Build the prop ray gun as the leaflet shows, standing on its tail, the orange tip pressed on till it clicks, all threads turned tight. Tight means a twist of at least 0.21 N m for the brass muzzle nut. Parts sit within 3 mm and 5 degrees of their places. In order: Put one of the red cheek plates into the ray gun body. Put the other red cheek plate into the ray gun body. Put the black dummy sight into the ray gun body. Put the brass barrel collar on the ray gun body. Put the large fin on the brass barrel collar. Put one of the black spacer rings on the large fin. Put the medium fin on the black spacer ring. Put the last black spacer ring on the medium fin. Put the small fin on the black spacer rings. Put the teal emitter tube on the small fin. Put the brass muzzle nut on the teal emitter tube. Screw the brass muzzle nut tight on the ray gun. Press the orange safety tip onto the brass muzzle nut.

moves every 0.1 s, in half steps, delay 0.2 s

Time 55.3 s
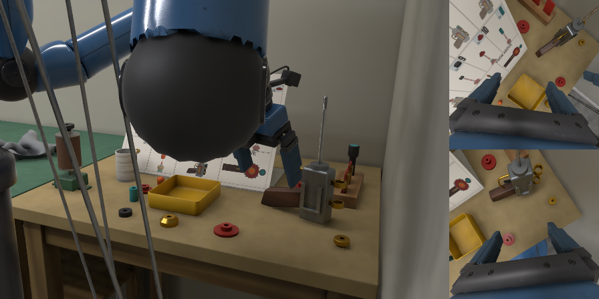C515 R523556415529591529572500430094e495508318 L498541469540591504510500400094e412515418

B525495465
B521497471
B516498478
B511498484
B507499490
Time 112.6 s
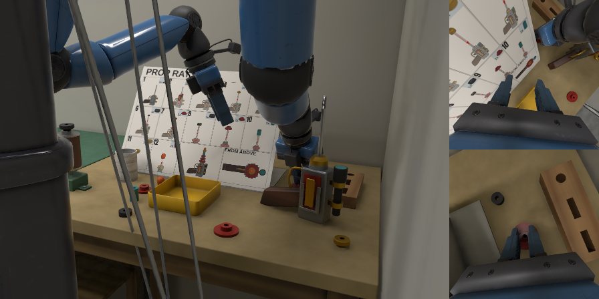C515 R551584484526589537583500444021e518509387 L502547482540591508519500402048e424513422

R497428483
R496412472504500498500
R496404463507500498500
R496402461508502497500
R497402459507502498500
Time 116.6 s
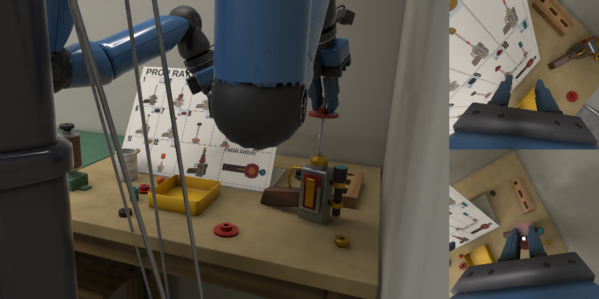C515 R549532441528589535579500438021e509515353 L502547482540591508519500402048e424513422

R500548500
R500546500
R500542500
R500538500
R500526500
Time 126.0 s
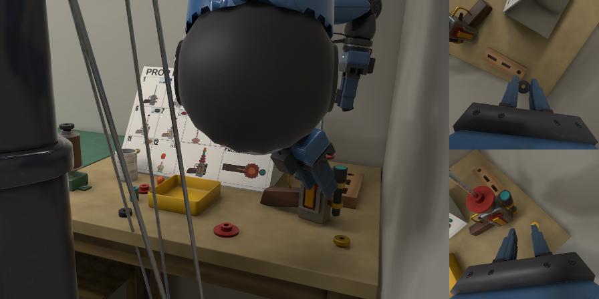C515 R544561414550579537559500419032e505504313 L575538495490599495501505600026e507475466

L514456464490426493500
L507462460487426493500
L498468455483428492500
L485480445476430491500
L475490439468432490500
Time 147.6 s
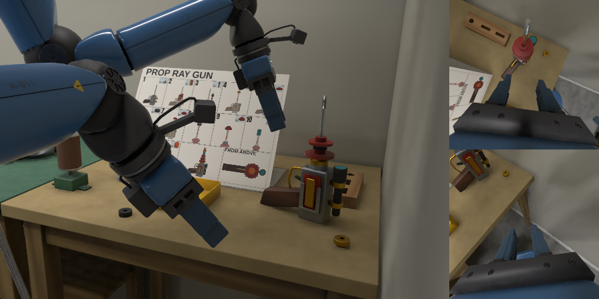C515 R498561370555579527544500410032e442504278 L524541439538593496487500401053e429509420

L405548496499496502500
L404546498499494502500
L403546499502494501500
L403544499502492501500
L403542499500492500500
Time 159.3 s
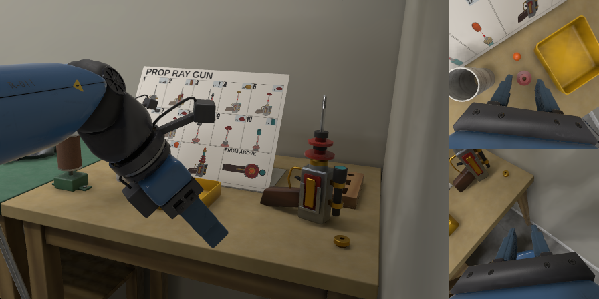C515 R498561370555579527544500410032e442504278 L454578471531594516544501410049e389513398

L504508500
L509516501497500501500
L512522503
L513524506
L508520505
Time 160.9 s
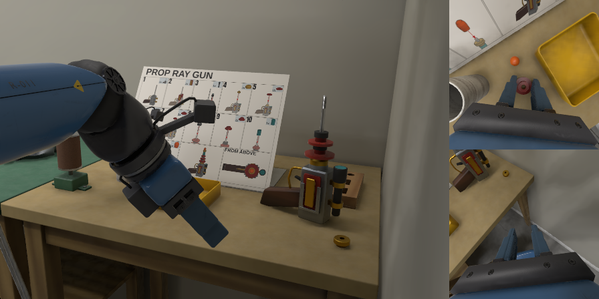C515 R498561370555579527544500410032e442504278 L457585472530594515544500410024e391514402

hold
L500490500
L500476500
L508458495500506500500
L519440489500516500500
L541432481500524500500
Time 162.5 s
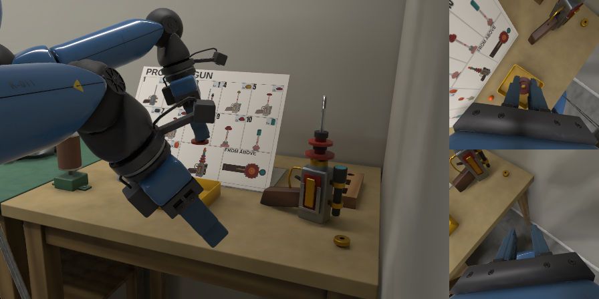C515 R498561370555579527544500410032e442504278 L493550457534594502504500400021e407514416

L581444471498514499500
L581444471500512500500
L582444469500510500500
L582444472500508500500
L581444474500506500500
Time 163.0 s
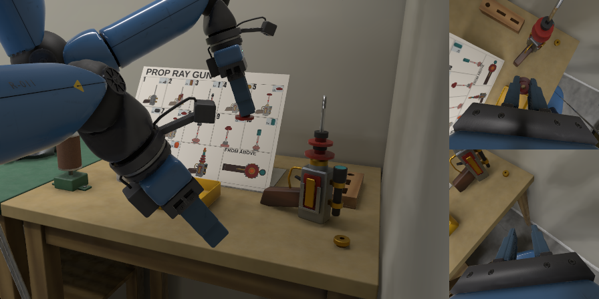C515 R498561370555579527544500410032e442504278 L515534449534594497491500400021e427509423

L583446475498504499500
L580448475498504499500
L565464480
L539492487
L518508495
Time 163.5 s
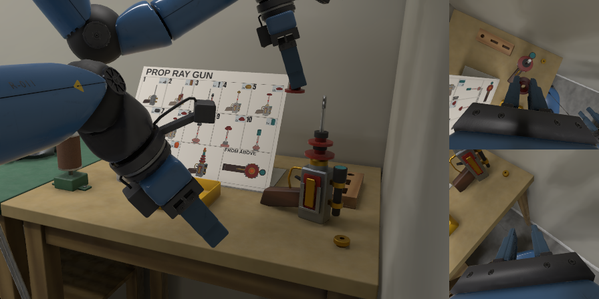C515 R498561370555579527544500410032e442504278 L538519442533594494485499401021e449498425

L506506499501500498500
hold
hold
hold
L508500498
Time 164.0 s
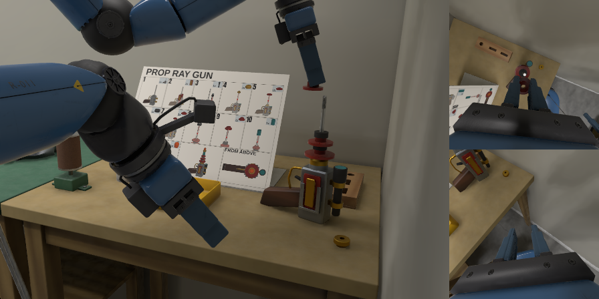C515 R498561370555579527544500410032e442504278 L544519440534594495485500401021e453495425

L518500497
L524500496
L525502495
L517504496
L508508498500500500500
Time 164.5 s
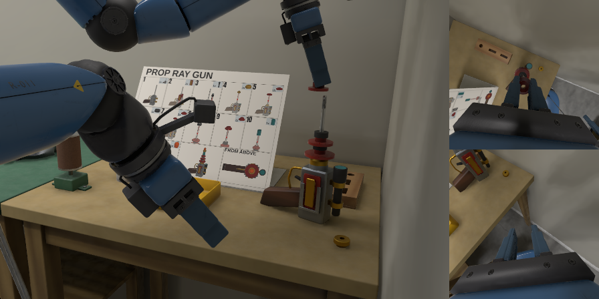C515 R498561370555579527544500410032e442504278 L547519439534594495485500401021e455494425

L503510499
L500510500
L497512501
L500516500
L500526500
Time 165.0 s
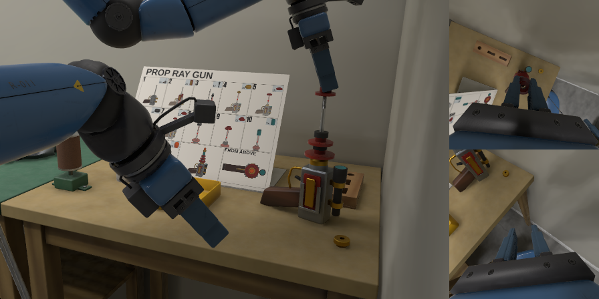C515 R498561370555579527544500410032e442504278 L550522439533594495484500401021e457493425

L498538499
L500544500
L500544500
L500540500
L497536501
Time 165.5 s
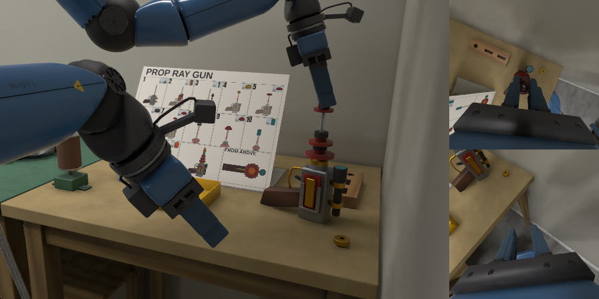C515 R498561370555579527544500410032e442504278 L550530439533594495485500401021e455494424

L497526501
L500516500
hold
hold
hold
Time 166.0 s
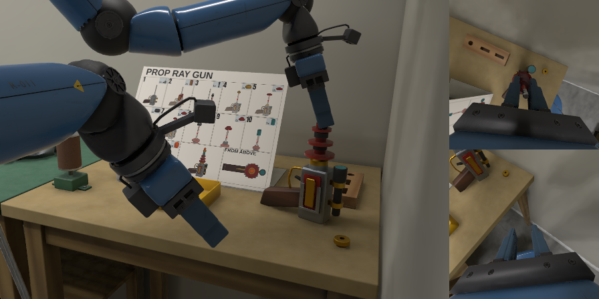C515 R498561370555579527544500410032e442504278 L550539439533594495485500401021e453496424

L500500500500500500525
hold
hold
hold
hold
hold
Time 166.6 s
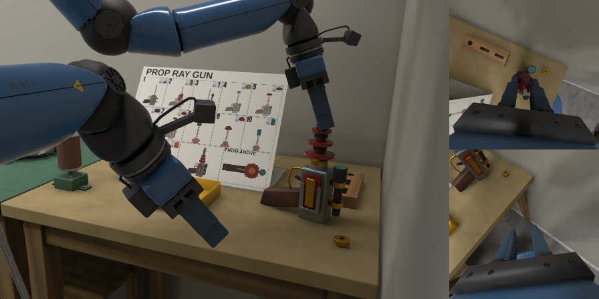C515 R498561370555579527544500410032e442504278 L550539439533594495485500401035e453496424

L497490501
L493476500
L482460503
L466446504
L445464508500496500500
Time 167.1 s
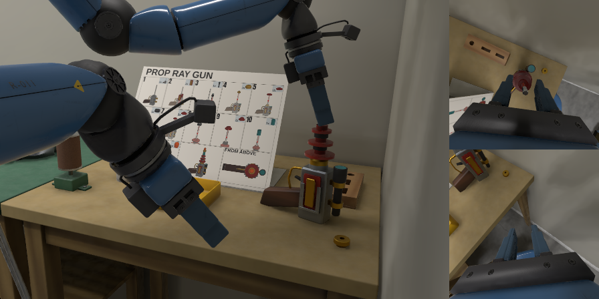C515 R498561370555579527544500410032e442504278 L549536439534594495485500401046e453496424

L424508511500492500500
L411540512500490500500
L407550512500490500500
L409550513500490500500
L408548514500490500500
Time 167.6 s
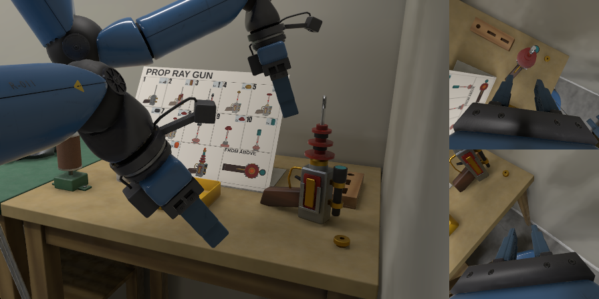C515 R498561370555579527544500410032e442504278 L530535442534594497491500400046e440504423

L408546514500488500500
L408546514500486500500
L407544516499486502500
L405542518499486502500
L405540518500484500500
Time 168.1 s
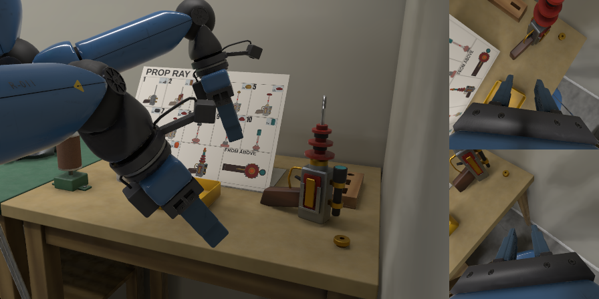C515 R498561370555579527544500410032e442504278 L504548446535594501502500400046e414513417

L405538518502482501500
L404538519502482501500
L404538519500480500500
L404536519500476500500
L403534521502474501500
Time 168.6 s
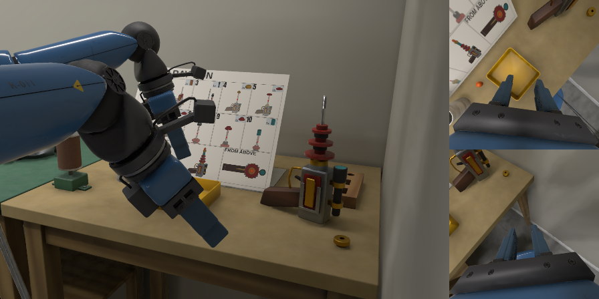C515 R498561370555579527544500410032e442504278 L478559451534594506518500402046e392515407

L406536520501474503500
L414542519501476503500
L436542514502480501500
L467538507500488500500
L489528502
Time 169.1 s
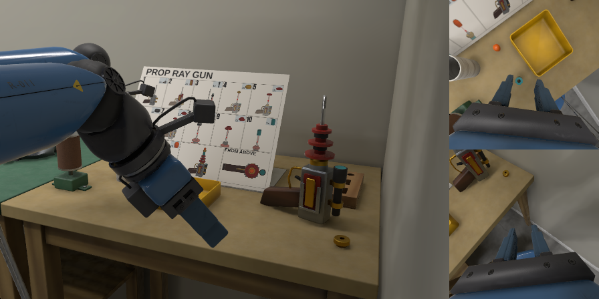C515 R498561370555579527544500410032e442504278 L453569456531594514540500408046e379511392

L497514501
hold
hold
hold
L506514502
L511528505502498501500
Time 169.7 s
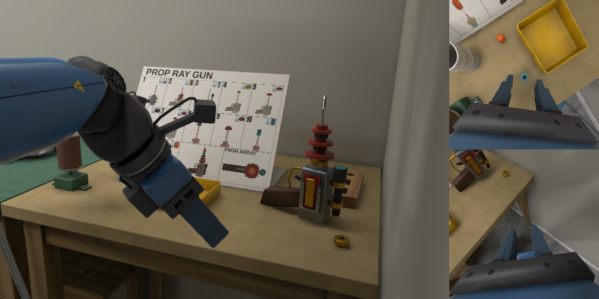C515 R498561370555579527544500410032e442504278 L450574456531594514543500410046e378510389

L513534506
L511534505
L507528504
L505518503
hold
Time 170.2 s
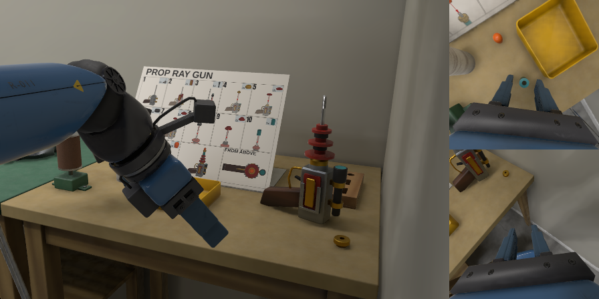C515 R498561370555579527544500410032e442504278 L453581457530594515544500410046e380511392

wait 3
L500500500500500500460
L500500500500500500460
L500500500500500500460
hold
hold
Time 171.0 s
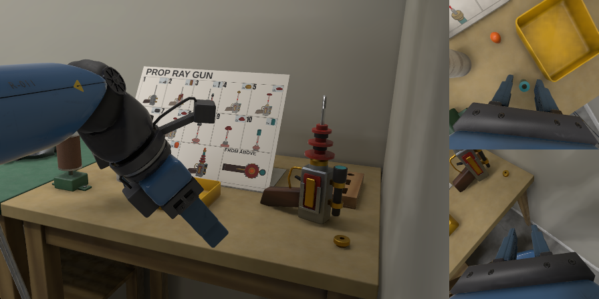C515 R498561370555579527544500410032e442504278 L453584458530594515544501410046e381511393

L500500500500500500467
hold
hold
L500496500
L500484500
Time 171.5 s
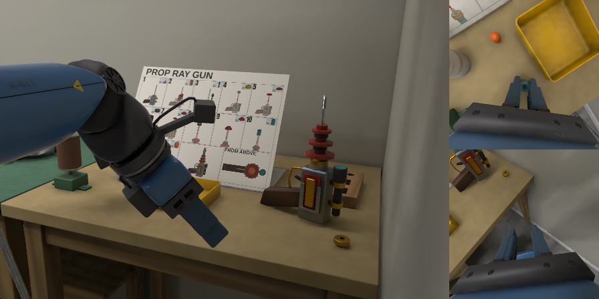C515 R498561370555579527544500410032e442504278 L453584458530594515544501410019e381511393

L503468499500502500500
L519446500500506500500
L538428500499510502500
L556424498499516502500
L570426495497520501500
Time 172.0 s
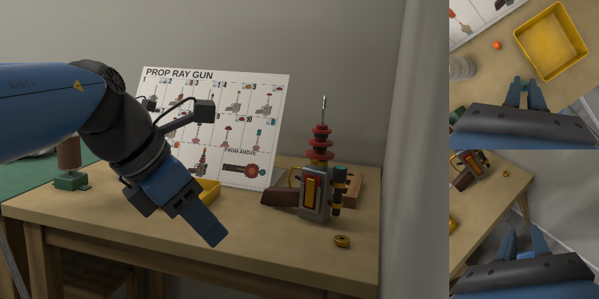C515 R498561370555579527544500410032e442504278 L456574458531594515541501409019e380511393

L578430493497520501500
L580436490500520500500
L584442487500522500500
L586444484498520499500
L588448481498520499500
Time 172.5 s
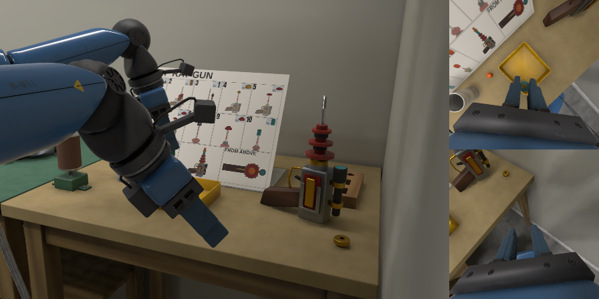C515 R498561370555579527544500410032e442504278 L476555456532594509524501403019e390514406

L590452479500520500500
L591454480500518500500
L591456480498516499500
L590456479498516499500
L591454477500516500500
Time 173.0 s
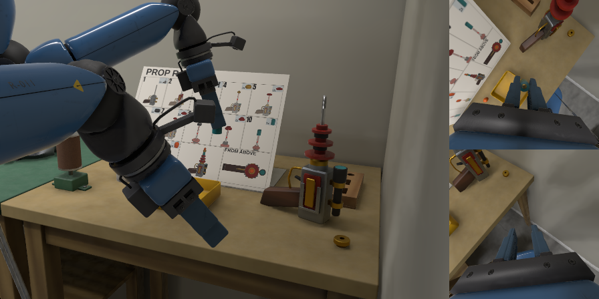C515 R498561370555579527544500410032e442504278 L501542451533594502506500400019e411514417

L589452476500514500500
L588452478498512499500
L587450480498512499500
L585446479501512498500
L580442480501510498500
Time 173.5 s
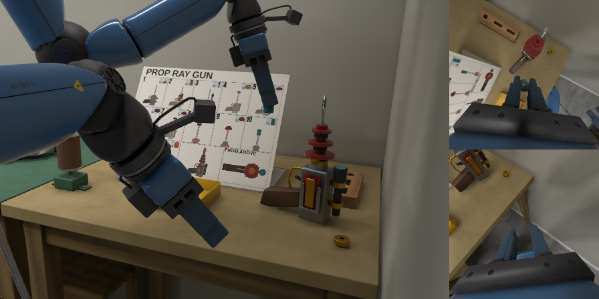C515 R498561370555579527544500410032e442504278 L526529445533595497492499400019e435506423

L571444482499508497500
L549470486499506497500
L526498493
L509506497
hold
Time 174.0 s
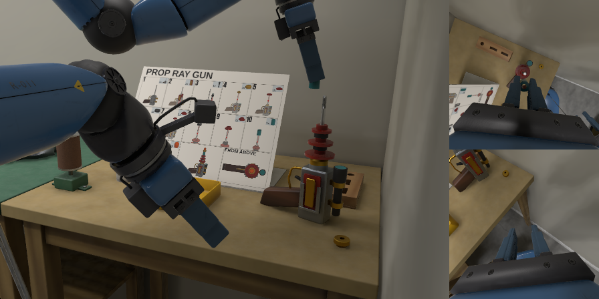C515 R498561370555579527544500410032e442504278 L544518440533594495484500401019e453495425

hold
L500500500
L503500499
L510500499
L516500498
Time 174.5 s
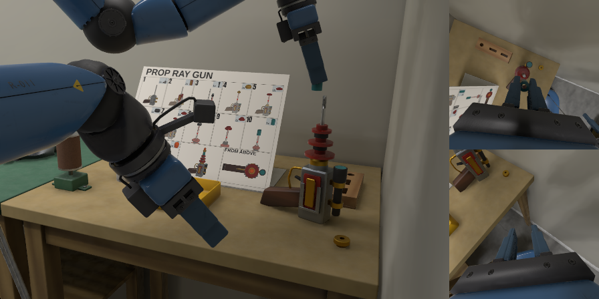C515 R498561370555579527544500410032e442504278 L545518440534594495485500401019e454495425

L517502496
L514504497
L508508498
L503510499
L500510500
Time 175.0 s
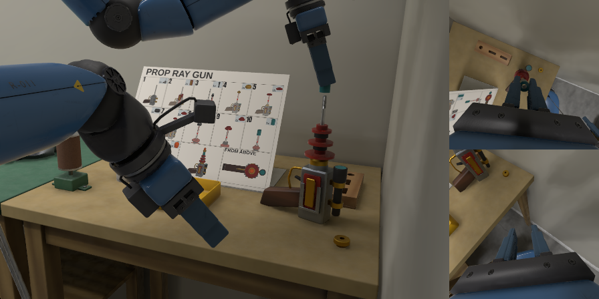C515 R498561370555579527544500410032e442504278 L549519439533594495485500401019e456493425

L499510502
L499516502
L500524500
L500534500
L498540499
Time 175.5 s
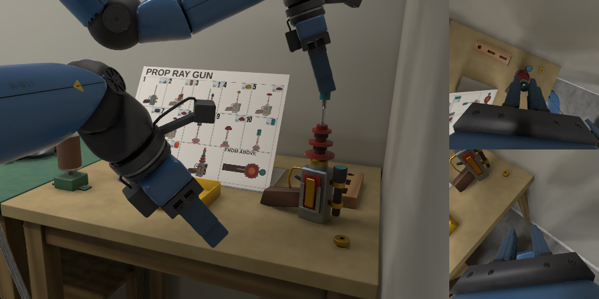C515 R498561370555579527544500410032e442504278 L549523439534594495485500401019e456493425

L500540500
L500534500
L500524500
L500514500
L500506500
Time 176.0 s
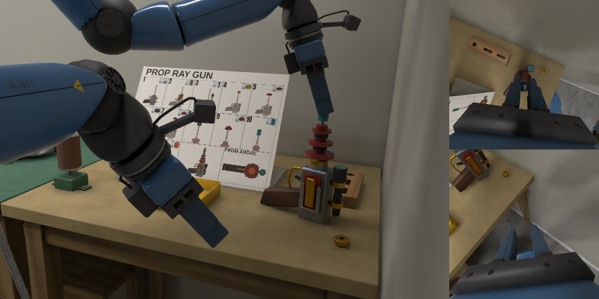C515 R498561370555579527544500410032e442504278 L549533439534594495485500401019e453495424

hold
hold
R500500500500500500522 L500500500500500500526
hold
hold
hold
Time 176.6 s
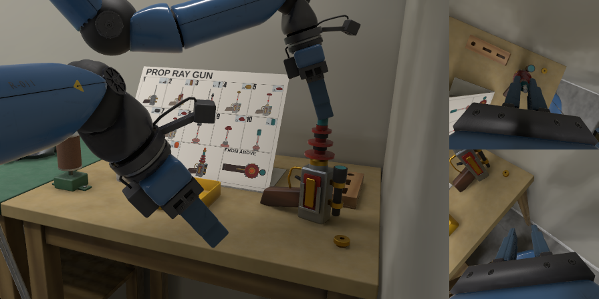C515 R498561370555579527544500410032e442504278 L549535439534594495485500401019e453496424

hold
hold
hold
hold
R502498501 L497496501
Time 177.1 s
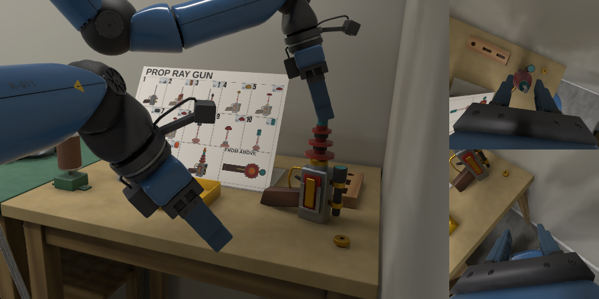C515 R498561370555579527544500410054e442504278 L549535439534594495485500401045e453496424

R513500509499502502500 L494484501
R529502518498504503500 L489470502
R549504534498504506500 L471464508500502500500
R569508549496506509500 L453470517
R576512559495506511500 L437502528
R576514563495504511500 L425538535
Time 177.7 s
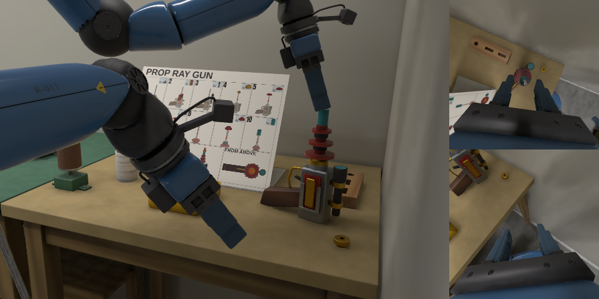C515 R504562374554580525542501409054e440508287 L546529440534594495484500401045e451497425

R574516562495502511500 L421554537501502503500
R573518564495500511500 L420554539
R574520562495502511500 L419552538
R575518560495502511500 L420552536
R578516557494502513500 L420550539502498501500
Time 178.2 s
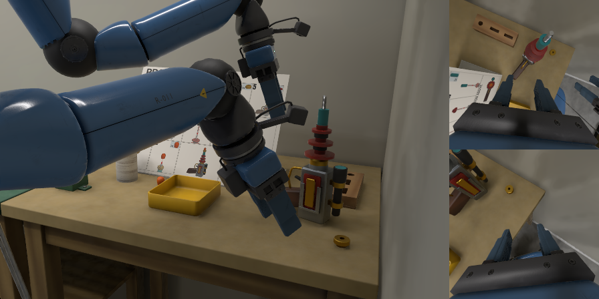C515 R525566392545587520539501408054e452515315 L526537449533594495483500401045e435506425

R579516555494504513500 L419548541502496501500
R576522551495504511500 L418548542500496500500
R566526545496502509500 L420546544499494502500
R542530527497502505500 L420544544501494503500
R517530511499502502500 L418542542502494501500
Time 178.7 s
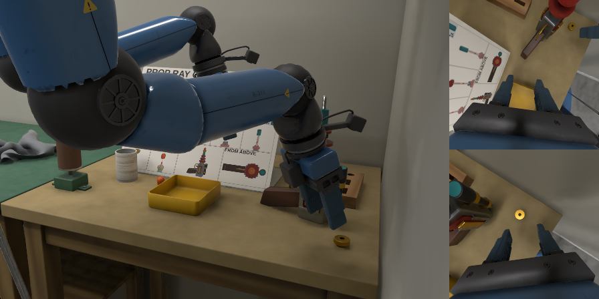C515 R547572407535593514537500407054e473511340 L503551460533594496485501401045e417512422

R502518501 L416540541502492501500
R497504498 L415538543501490503500
L417538544501490503500
L417540544501488503500
L423542543501488503500
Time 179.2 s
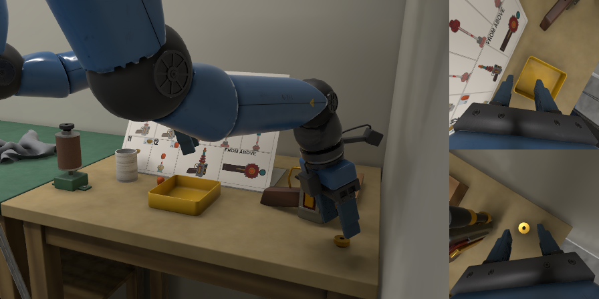C515 R553578411532594512535500406054e480507347 L481563472532595498492500400045e405514418

L434544536501490503500
L460540522
L483534508
L496518502
hold
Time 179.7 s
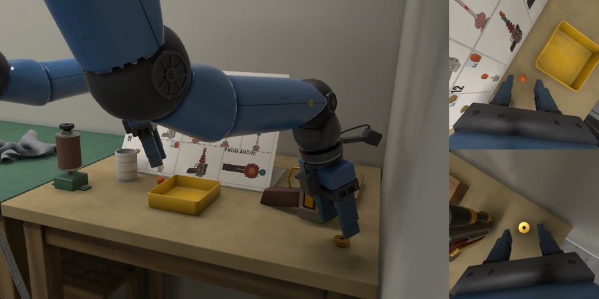C515 R553578411533594512535500406054e480507346 L462574482531595500501500400045e401515415

L500500500500498500500
L500500500
R500502500
R505510503499500502500
R512518508
